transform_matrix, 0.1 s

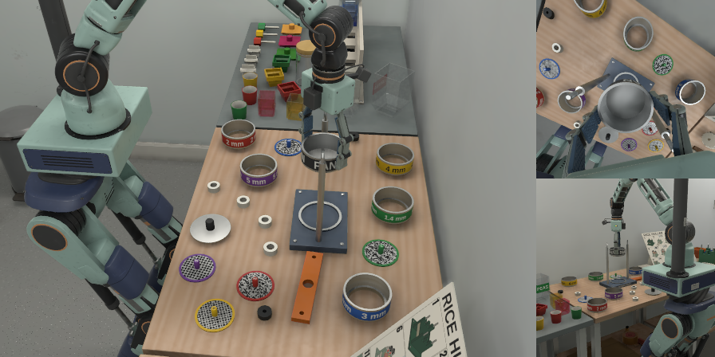R 553 -41 218, -1 0 -100, 72 -70 -1, 96. Base. Camera 568 -1011 934, -11 76 -64, 99 12 -2
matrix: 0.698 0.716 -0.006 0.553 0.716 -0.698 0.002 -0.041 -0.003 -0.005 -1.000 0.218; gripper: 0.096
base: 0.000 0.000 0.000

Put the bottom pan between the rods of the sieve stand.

matrix: 0.698 0.716 -0.002 0.552 0.716 -0.698 0.001 -0.042 -0.001 -0.002 -1.000 0.165; gripper: 0.087
